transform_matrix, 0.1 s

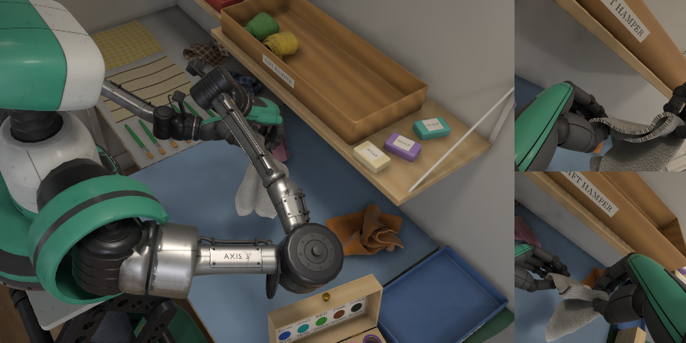R 401 -44 360, 1 -1 -100, 100 0 1, 1, tips 12 40 123, 21 56 125, 4 58 125, -13 52 122, -28 54 109. L 430 9 279, 24 -95 -20, -97 -25 0, 2, tips 16 -41 123, 20 -58 125, 4 -57 124, -12 -53 122, -27 -55 109. Base. Camera -26 -653 1092, 38 55 -75, 83 -56 1
right matrix: -0.003 1.000 0.012 0.401 1.000 0.003 -0.008 -0.044 -0.008 0.012 -1.000 0.360; gripper: 0.001; thumb: 0.012 0.040 0.123; index: 0.021 0.056 0.125; middle: 0.004 0.058 0.125; ring: -0.013 0.052 0.122; little: -0.028 0.054 0.109
left matrix: 0.046 -0.969 0.243 0.430 -0.198 -0.247 -0.948 0.009 0.979 -0.005 -0.203 0.279; gripper: 0.002; thumb: 0.016 -0.041 0.123; index: 0.020 -0.058 0.125; middle: 0.004 -0.057 0.124; ring: -0.012 -0.053 0.122; little: -0.027 -0.055 0.109
base: 0.000 0.000 0.000

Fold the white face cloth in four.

right matrix: -0.003 1.000 0.011 0.401 1.000 0.003 -0.008 -0.044 -0.008 0.011 -1.000 0.360; gripper: 0.000; thumb: 0.017 0.055 0.118; index: 0.020 0.047 0.122; middle: 0.004 0.054 0.124; ring: -0.013 0.052 0.121
left matrix: 0.046 -0.969 0.244 0.433 -0.197 -0.248 -0.948 0.015 0.979 -0.004 -0.203 0.282; gripper: 0.000; thumb: 0.017 -0.050 0.120; index: 0.020 -0.051 0.122; middle: 0.004 -0.054 0.124; little: -0.027 -0.054 0.109
